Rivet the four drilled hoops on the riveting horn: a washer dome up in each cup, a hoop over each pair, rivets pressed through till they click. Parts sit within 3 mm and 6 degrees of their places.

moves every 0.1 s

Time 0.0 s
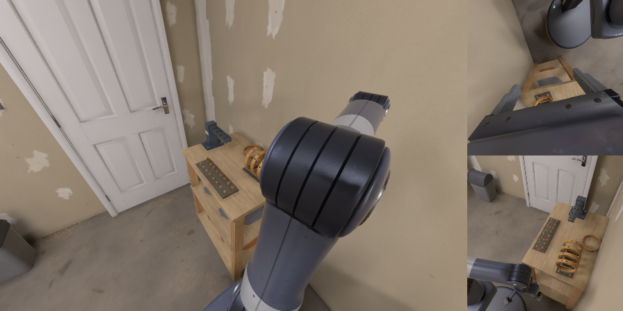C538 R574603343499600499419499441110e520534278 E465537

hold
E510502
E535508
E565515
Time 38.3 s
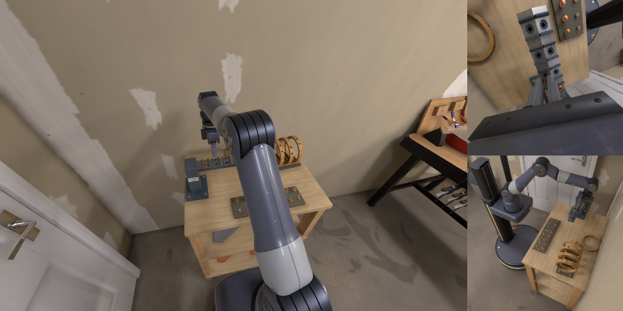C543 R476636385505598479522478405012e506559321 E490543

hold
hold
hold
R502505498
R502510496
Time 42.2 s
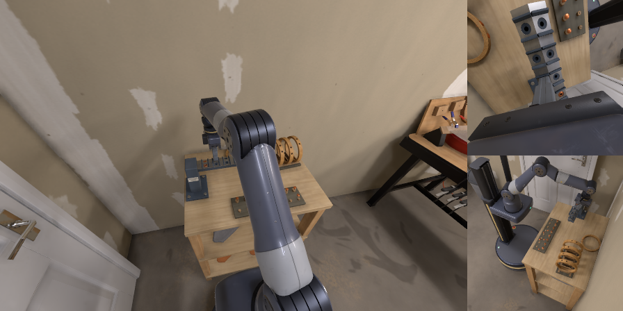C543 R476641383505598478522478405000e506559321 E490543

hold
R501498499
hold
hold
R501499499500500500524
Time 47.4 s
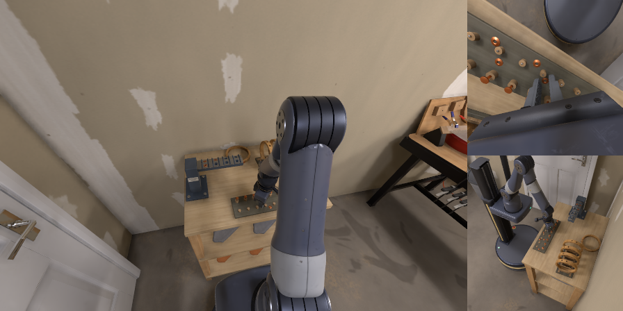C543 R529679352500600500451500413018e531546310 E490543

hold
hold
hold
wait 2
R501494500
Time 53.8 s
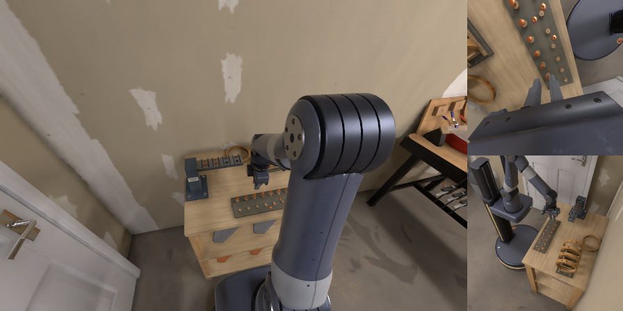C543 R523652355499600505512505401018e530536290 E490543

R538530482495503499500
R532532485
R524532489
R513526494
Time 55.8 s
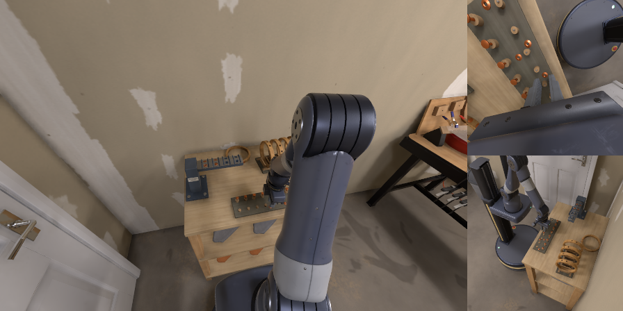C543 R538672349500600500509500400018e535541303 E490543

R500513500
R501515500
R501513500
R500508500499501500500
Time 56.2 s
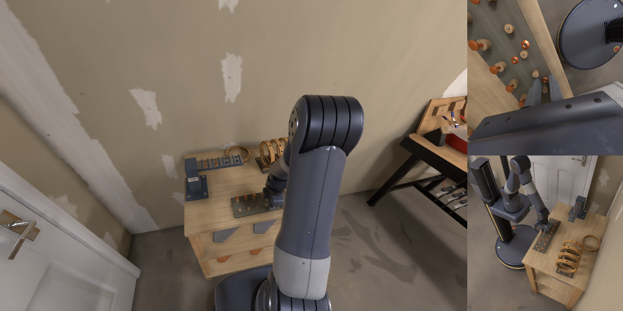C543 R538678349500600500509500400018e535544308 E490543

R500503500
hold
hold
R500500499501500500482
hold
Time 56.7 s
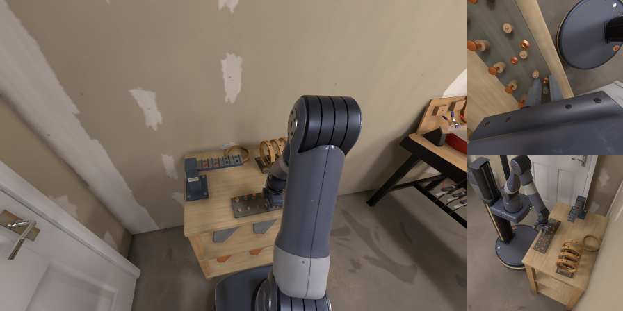C543 R538679349500600500508500400018e535545309 E490543

hold
hold
hold
hold
R501494500
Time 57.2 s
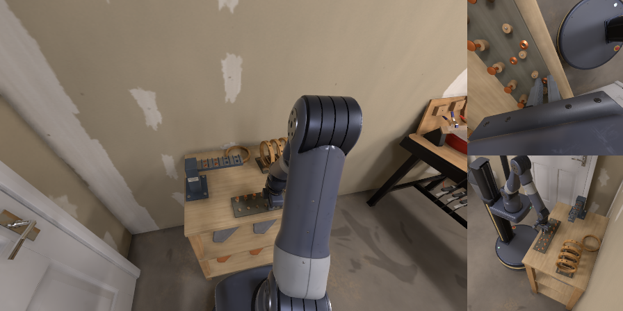C543 R538679349500600500508500400012e535545309 E490543

R500486500
R498474501499499500500
R496465503
R490458508497498500500
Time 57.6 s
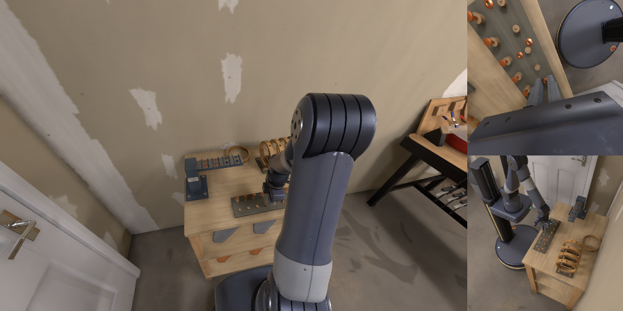C543 R537668350500600499509499400012e534540300 E490543

R483455513496497500500
R477456519495497500500
R473460522495497500500
R469466525495498499500
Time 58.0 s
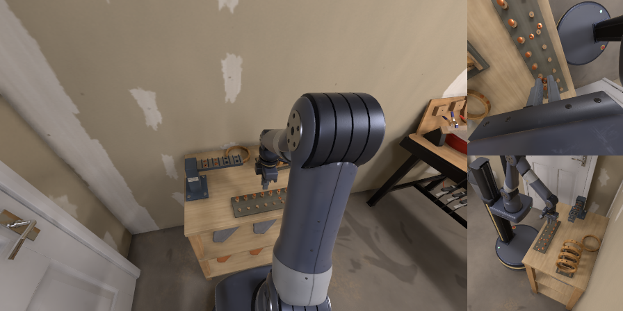C543 R529651356501600493513493401012e530538295 E490543

R467469528495497499500
R465472530495497500500
R464476530496497500500
R462479530496497500500
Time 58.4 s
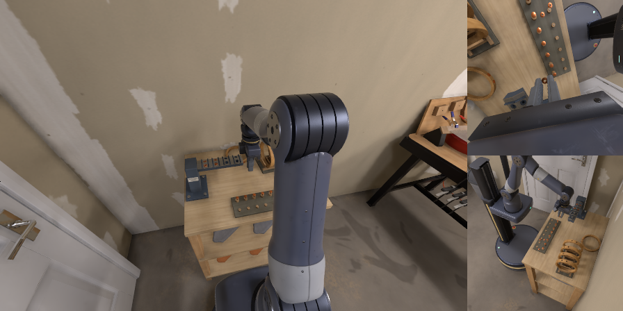C543 R511637370503599486517485403012e524542303 E490543

R462482530496497500500
R461487531496498500500
R462492530496498500500
R468499525
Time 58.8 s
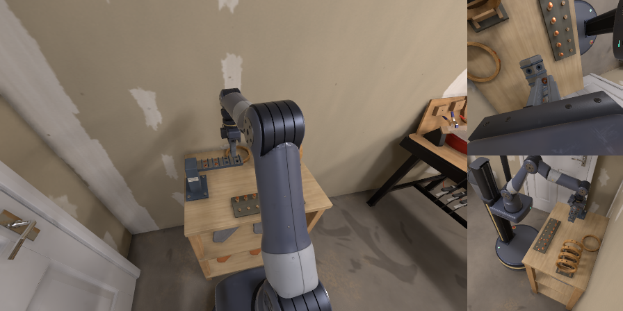C543 R494631383505598479521478405012e515552316 E490543

R477506517500499500500
R488510508
R496512501
R501508498
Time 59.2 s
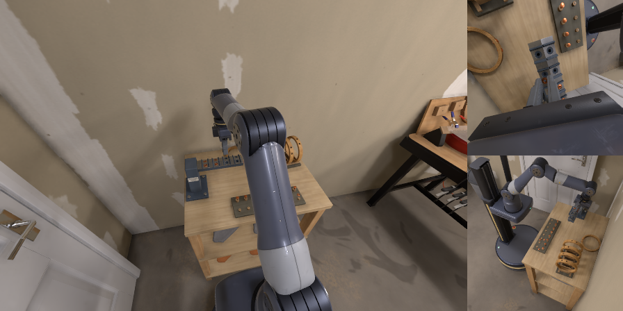C543 R487635387505598479522478405012e511558321 E490543

hold
hold
R501499499
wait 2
R502499498
hold
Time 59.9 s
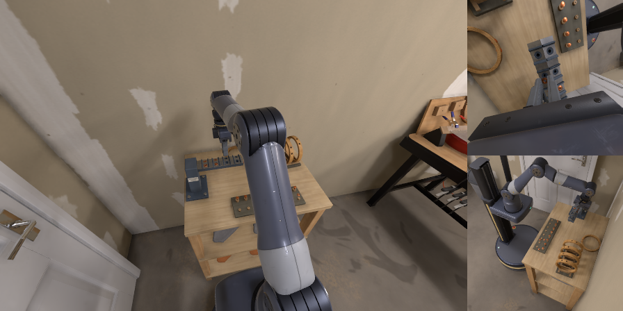C543 R487636387505598479522478405012e512557321 E490543

hold
hold
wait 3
R501505498
R501511497
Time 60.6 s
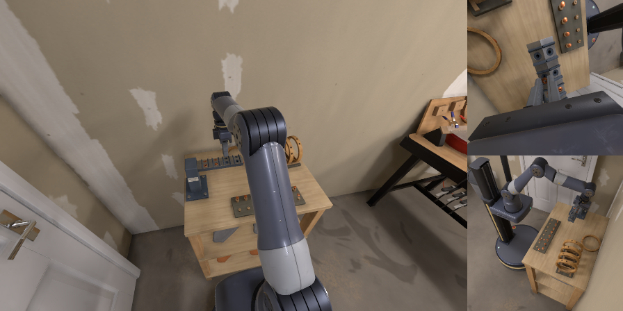C543 R487637387505598479522478405012e512557321 E490543

R501512497
R501509498
R501505498
hold
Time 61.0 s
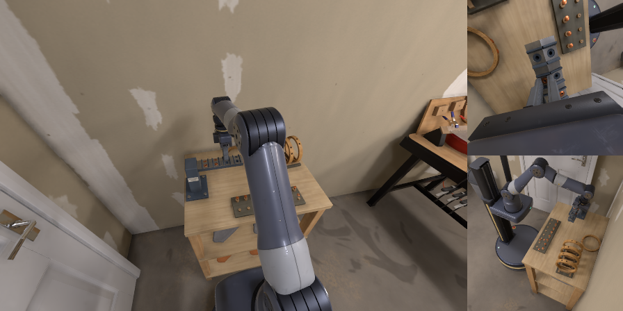C543 R487641386505598479522478405012e511558322 E490543

hold
R501499499500500500512
hold
hold
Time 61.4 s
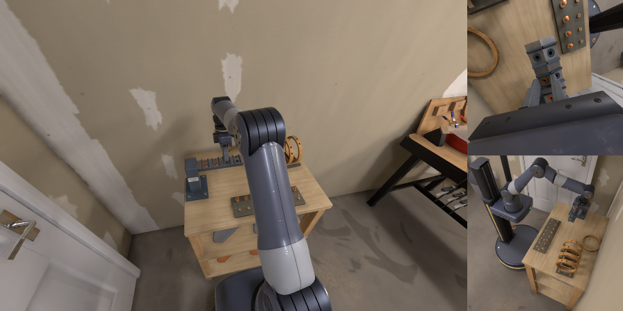C543 R487641386505598479522478405024e511558322 E490543

hold
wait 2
R501493500500500500494
R504487500500501500500
R515483495500503500500
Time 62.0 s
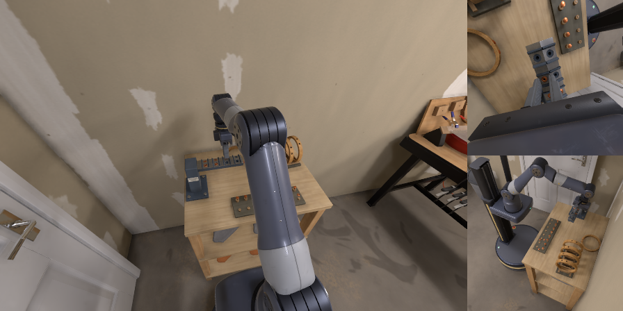C543 R489637386505598479521478405018e512557321 E490543

R527482489501506501500
R536485485503511501500
R540490482503516500500
R542495481503517500500
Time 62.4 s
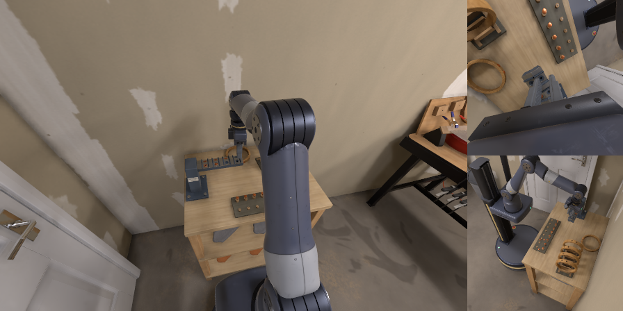C543 R505632380500598482502482402018e520548313 E490543

R541499481504517500500
R542502480504518499500
R541505480503518499500
R540509481503518499500
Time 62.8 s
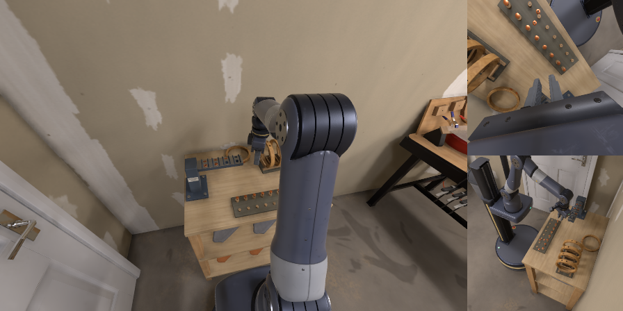C543 R521633374497599487479487403018e529541303 E490543

R539513481504518499500
R538517481504517498500
R536521482503517498500
R532526485503518498500
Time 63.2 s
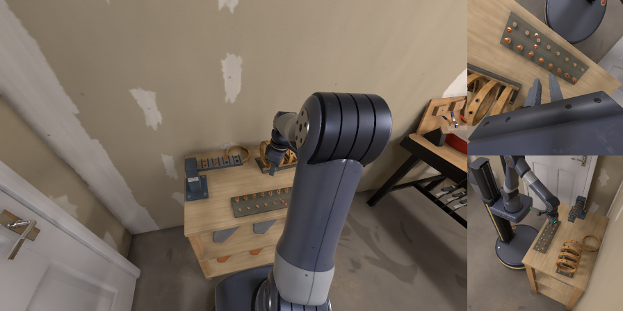C543 R539642365496600494450493413018e535538297 E490543

R529531486503518498500
R524536488503517497500
R520540491503516497500
R514542493502512498500
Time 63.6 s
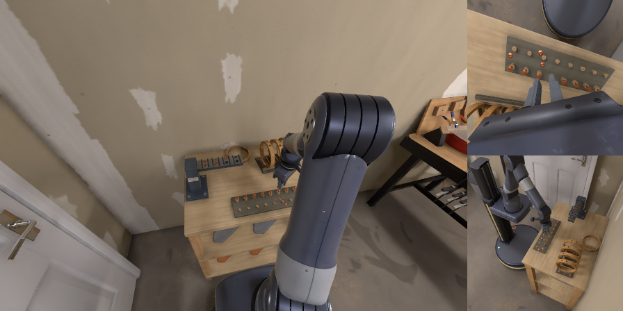C543 R549659361499600499430499428018e539540300 E490543

R509540496501507499500
R504531498500504499500
R501519499
R500508499
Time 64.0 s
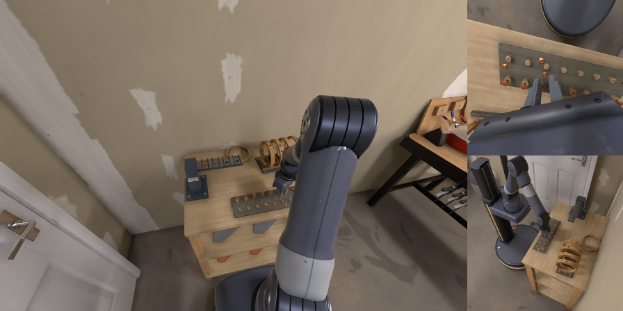C543 R551671360500600499426500432018e541545308 E490543

hold
hold
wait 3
R499500500
hold
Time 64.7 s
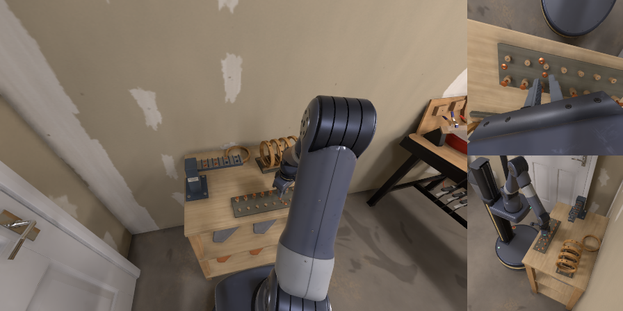C543 R550671360500600500427500432018e541545309 E490543

hold
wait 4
R500503499
R501508499
R501514499501500500500
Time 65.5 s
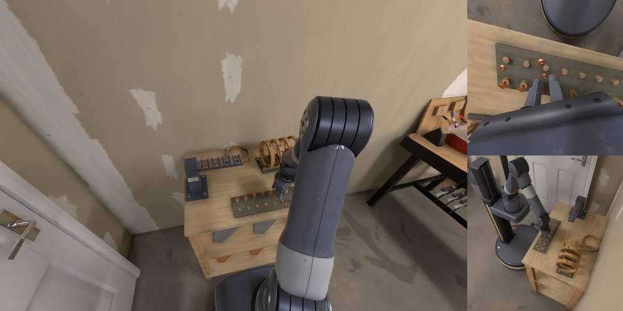C543 R551674360500600500427500432018e541546310 E490543

R501515500
R500513500
R500508500
hold
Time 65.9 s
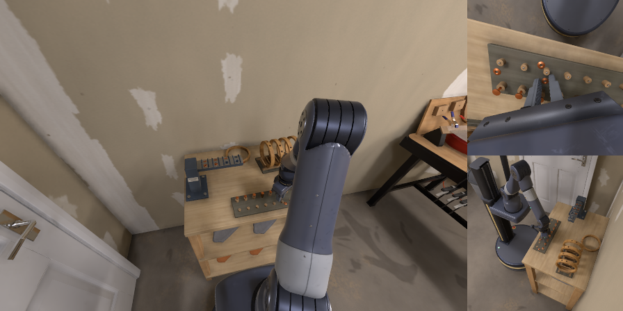C543 R551679360500600500427500432018e542549314 E490543

hold
R500500499
hold
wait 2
R500500500500499500482
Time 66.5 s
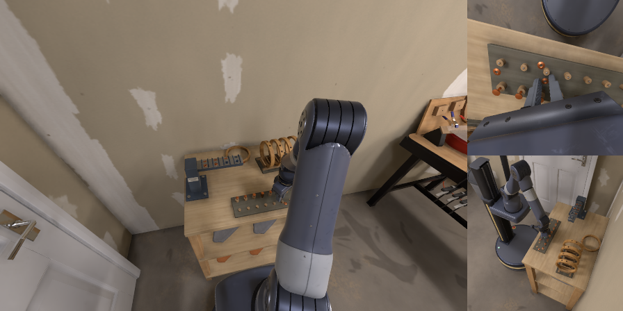C543 R551679360500600500427500432018e542549314 E490543

hold
hold
hold
hold
hold
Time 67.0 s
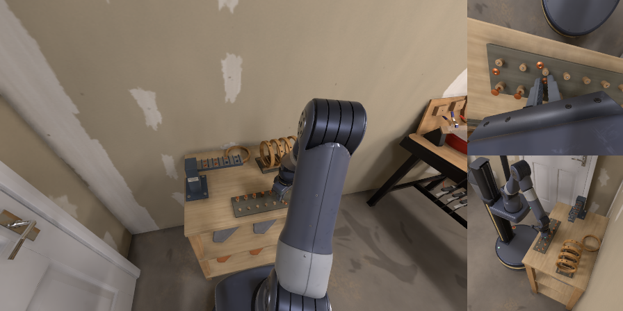C543 R550679360500600500427500431013e542549314 E490543

hold
R500493499
R500485499
R498475500500498500500
R495466501501495499500
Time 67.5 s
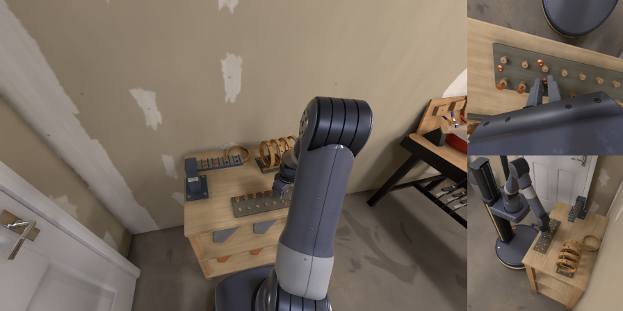C543 R550673360500600500428500431013e541546309 E490543

R489460502502489498500
R483458503502484498500
R477462506502482498500
R474466507503482498500
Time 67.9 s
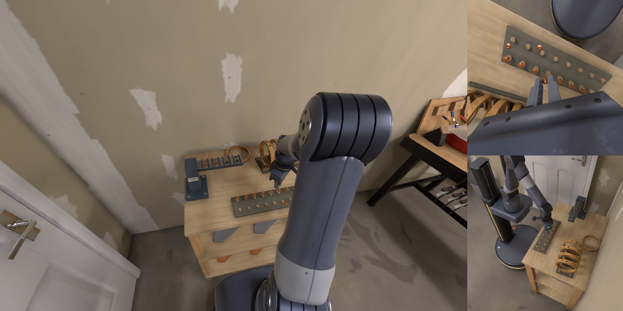C543 R543655362503600504445505417013e536539297 E490543

R471469508503482498500
R468471509503482499500
R466474509504482499500
R465477510504482499500
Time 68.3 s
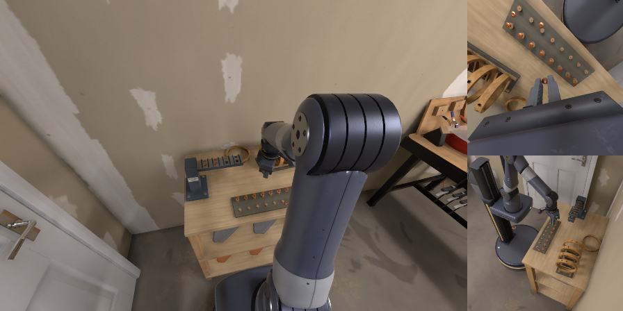C543 R529642366503599510470511405013e531536289 E490543

R464479511504481499500
R463481511503481500500
R461483511504482500500
R460485512504482500500
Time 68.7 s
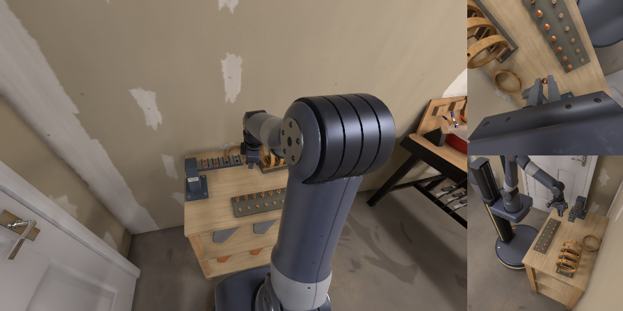C543 R512634370501599516497516401013e527535287 E490543

R459489513504482501500
R459493514503484501500
R463499513502489501500
R468506512502494501500
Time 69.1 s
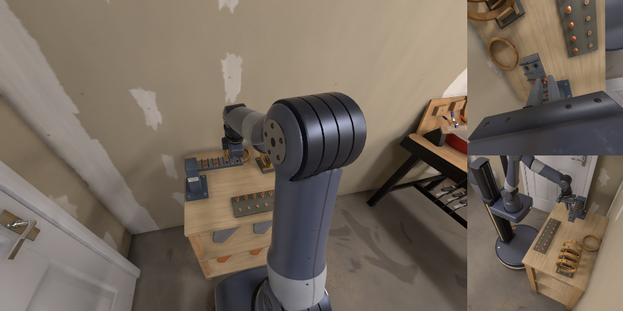C543 R496631375496598520519520404013e522537291 E490543

R481511509
R493512505
R500507502500500500500
hold
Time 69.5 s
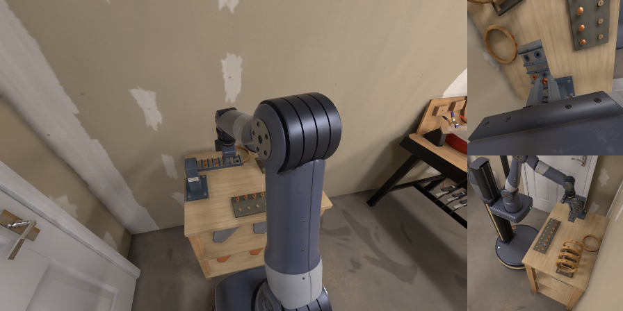C543 R489635379495598521522522405013e519539295 E490543

hold
hold
R501500499
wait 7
R502499499
hold
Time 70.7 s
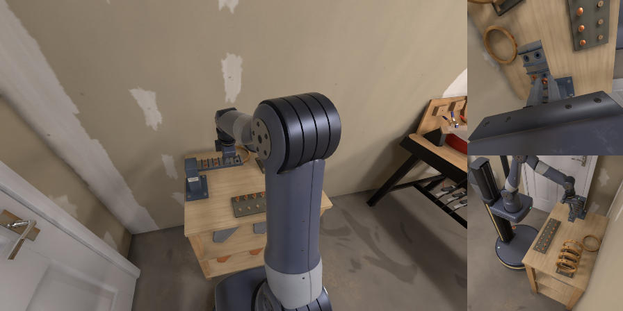C543 R489636379495598521522521405013e519539295 E490543

hold
hold
R500506502
R500511504
R501512504
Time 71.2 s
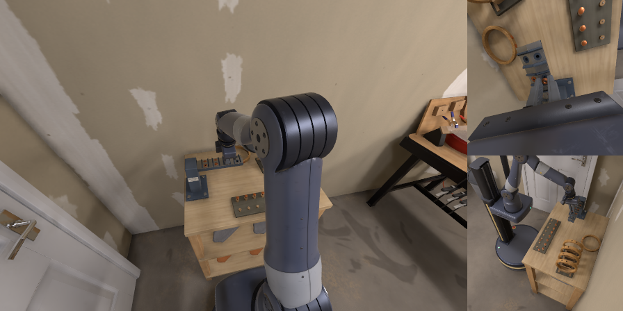C543 R489638380495598521522521405013e519540297 E490543

R501510502
hold
R501502500
hold
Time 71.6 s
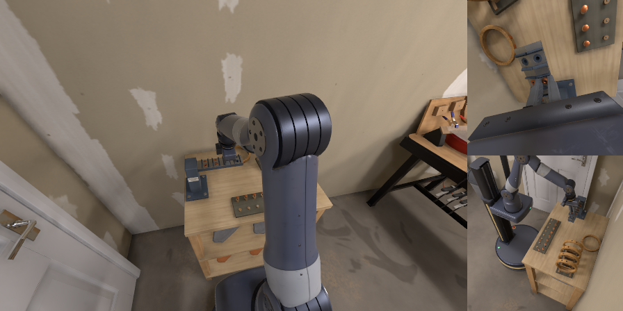C543 R489641380495598521522521405013e518541299 E490543

hold
R501500499500500500511
hold
hold
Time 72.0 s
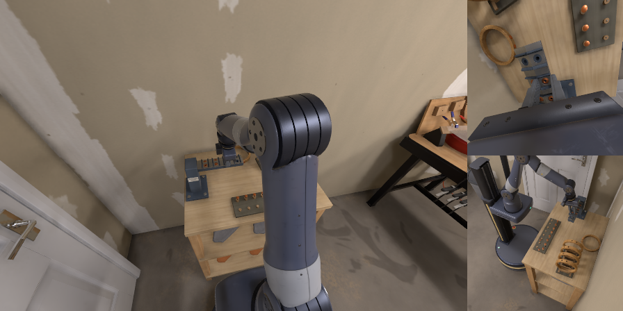C543 R489641380495598521522521405023e518541299 E490543

hold
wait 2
R502493498500500500494
R505487495
R516484490500502500500
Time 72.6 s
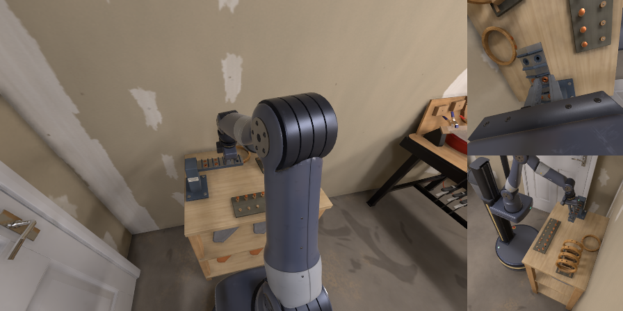C543 R491637379495598521522521405018e519540297 E490543

R527488484499505500500
R538498481497508500500
R547507479495511499500
R550515479495512499500
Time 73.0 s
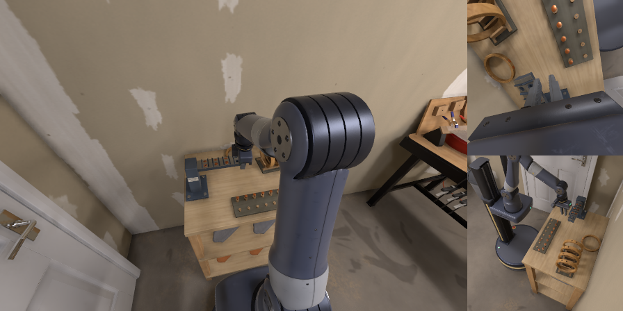C543 R506637372498599517511517402018e525536291 E490543

R550519479495513500500
R549521480495513500500
R548523481495513500500
R545525483495513500500
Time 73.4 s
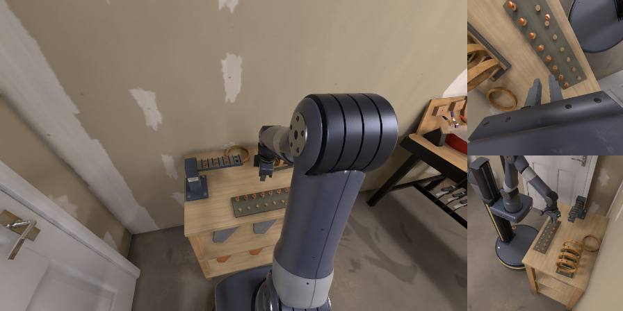C543 R530648363500600509489509401018e531536291 E490543

R545527482495513500500
R545529483495513501500
R543530484495512501500
R538532486496509500500
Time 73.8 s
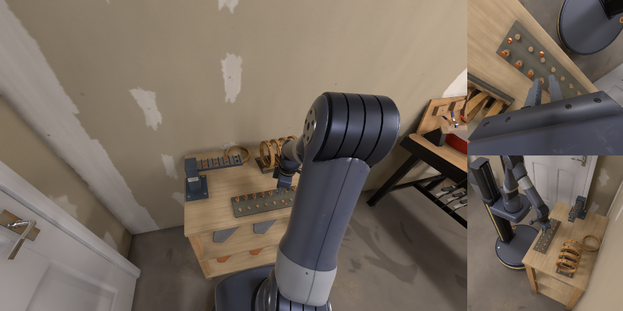C543 R549661356500600501471501404018e538539297 E490543

R531531489498505500500
R519525493
R508518496500501499500
R501509498
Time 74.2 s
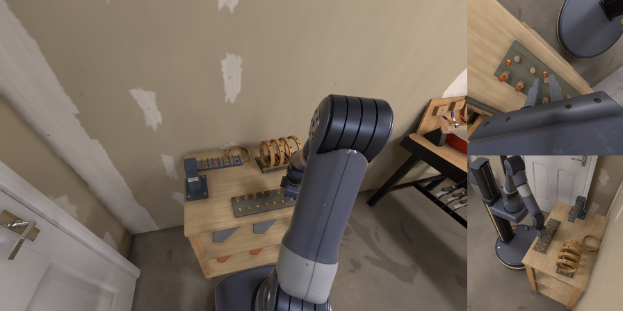C543 R556671354500600500467500405018e543543305 E490543

hold
R500499500
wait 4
R499500500
hold
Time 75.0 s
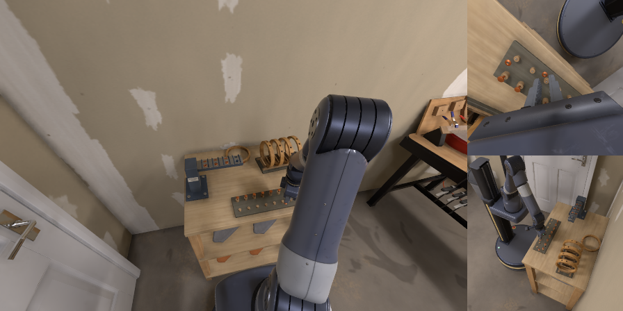C543 R556671354500600500467500405018e543543305 E490543

hold
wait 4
R501504499
R501509499
R501513500
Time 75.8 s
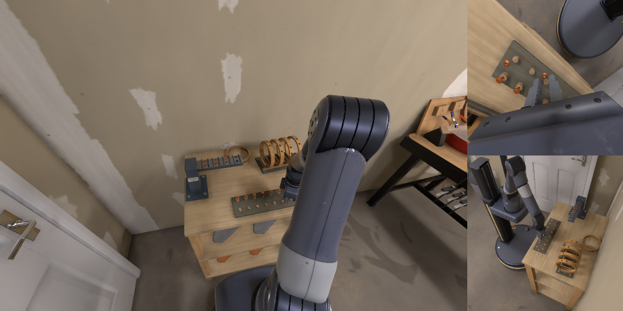C543 R556673354500600500467500405018e544544307 E490543

R501515500
R501512500
R501508499
hold
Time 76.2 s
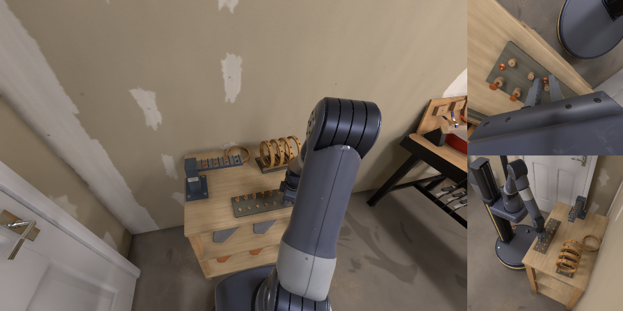C543 R556679354500600500467500405018e545547311 E490543

hold
hold
R500500500500500501482
hold
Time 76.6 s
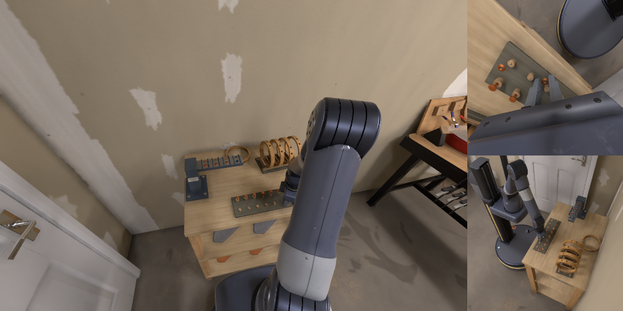C543 R556679354499600500467500405013e545547311 E490543

hold
hold
hold
hold
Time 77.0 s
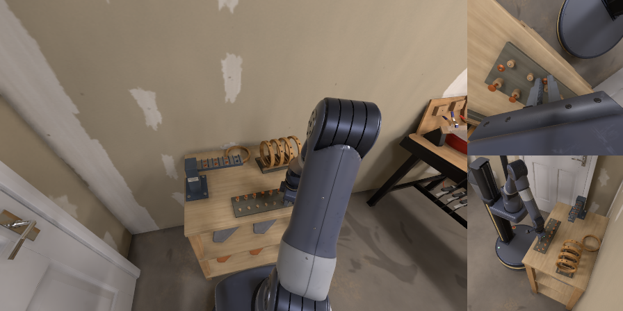C543 R556679354499600500467500405012e545547311 E490543

R500494499
R499486500
R496475502499499500500
R492466505498497500500
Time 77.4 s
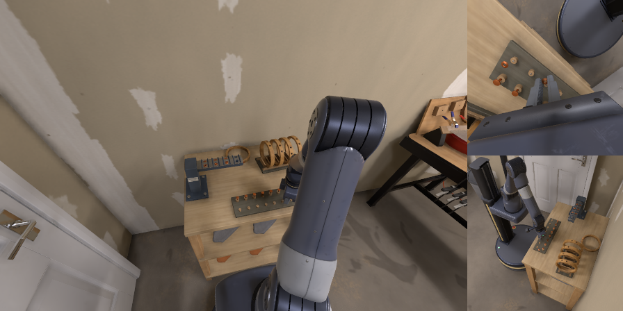C543 R555673355499600500468499405012e544544307 E490543

R484460510497493500500
R475459516496490501500
R469461521496488502500
R467465523496488502500
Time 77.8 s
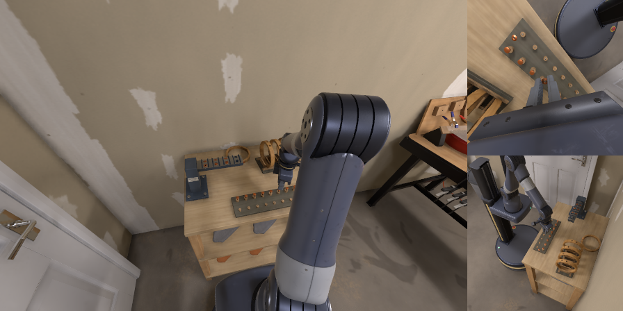C543 R547657360499600495479495402012e538540301 E490543

R464468524495488501500
R463471525495488501500
R462473526495488501500
R461475526495488501500
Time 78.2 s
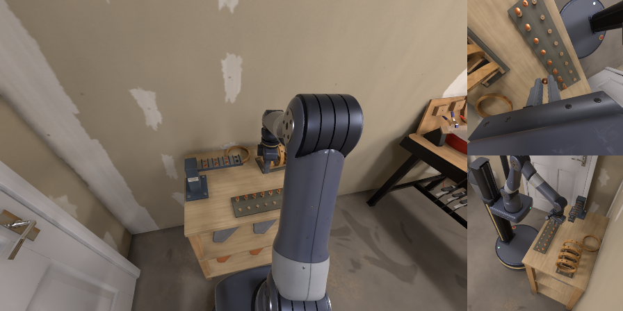C543 R531643371500599488497488401012e531543305 E490543

R459478527496488500500
R459480527496489500500
R459483527496490500500
R461487526497491500500
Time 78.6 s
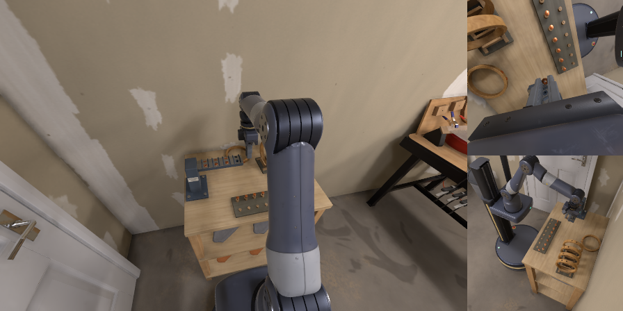C543 R510633384504598480517480403012e523550315 E490543

R467495521498494500500
R475502514
R486508506
R496511500
